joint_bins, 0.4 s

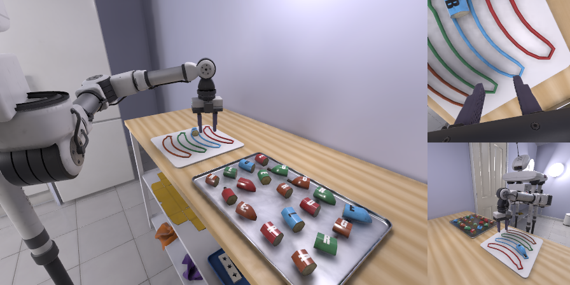R joints -72 97 80 102 81 99 81, 705 177 86, 0 1 -100, 93 -37 0, 44. Torso joints 568. Base. Camera 326 -458 379, 49 76 -43, 84 -55 -2

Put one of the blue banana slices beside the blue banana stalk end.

152 132 128 152 120 123 79 103 128 128 128 128
